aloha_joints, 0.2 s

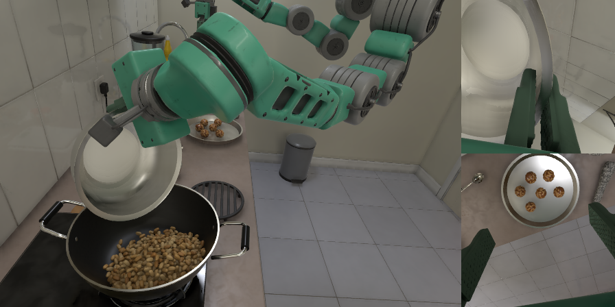R joints -8 18 86 12 113 156 120, 546 -160 384, 0 0 -100, 0 -100 0, 104. L joints 56 26 50 35 104 -122 61, 515 620 401, 73 -47 -50, 42 -26 87, 8. Torso joints 432. Base. Camera 300 1004 593, 7 -86 -51, -99 -13 9
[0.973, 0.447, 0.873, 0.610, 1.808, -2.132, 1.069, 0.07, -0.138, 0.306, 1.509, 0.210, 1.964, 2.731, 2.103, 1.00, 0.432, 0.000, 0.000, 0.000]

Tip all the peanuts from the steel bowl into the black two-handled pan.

[0.899, 0.500, 0.882, 0.594, 1.658, -2.171, 1.142, 0.00, -0.138, 0.306, 1.509, 0.209, 1.965, 2.732, 2.102, 1.00, 0.432, 0.000, 0.000, 0.000]
